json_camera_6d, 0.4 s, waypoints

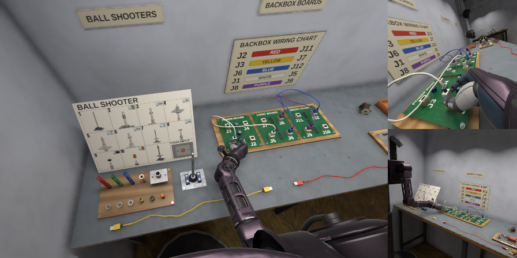R 181 50 776, -11 -44 89, 98 -21 2, 5, tips 13 26 104, 14 50 105, 6 38 53, -9 36 47, -18 35 43. Base. Camera 1526, 0 -59 -81
{"arm": {"position": [0.181, 0.050, 0.776], "rotation": [-0.175, -0.874, -0.454, 0.978, -0.206, 0.021], "gripper": 0.005, "thumb": [0.013, 0.026, 0.104], "index": [0.014, 0.050, 0.105], "middle": [0.006, 0.038, 0.053], "ring": [-0.009, 0.036, 0.047], "little": [-0.018, 0.035, 0.043]}, "base": [0.000, 0.000, 0.000]}

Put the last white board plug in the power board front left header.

{"arm": {"position": [0.181, 0.050, 0.776], "rotation": [-0.175, -0.874, -0.454, 0.978, -0.206, 0.021], "gripper": 0.008, "thumb": [0.013, 0.024, 0.104], "index": [0.014, 0.053, 0.105], "middle": [0.006, 0.038, 0.053], "ring": [-0.009, 0.036, 0.047], "little": [-0.018, 0.036, 0.043]}, "base": [0.000, 0.000, 0.000]}
